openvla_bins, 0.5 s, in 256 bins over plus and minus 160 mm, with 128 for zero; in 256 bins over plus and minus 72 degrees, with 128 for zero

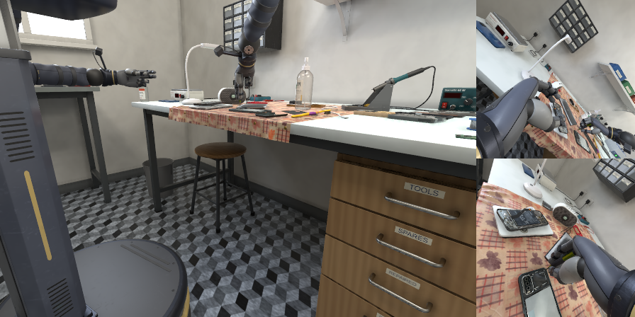R 8 -252 972, -1 90 44, -12 -44 89, 3, tips 15 37 124, 24 55 125, 5 54 124, -10 43 56, -22 42 51. L -383 -367 1047, 97 7 -23, -24 29 -93, 35, tips 15 -22 124, 24 -72 125, 6 -72 125, -10 -40 66, -22 -39 59. Base. Camera 856, 0 -96 -29

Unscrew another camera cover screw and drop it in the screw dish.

129 128 129 128 92 117 0 129 129 127 128 128 128 128 128 128 128 128 128 128 128 128 128 128 128 128 128 128 92 128 128 128 128 128 128 128 128 128 128 128 128 128 128 128 128 128 128
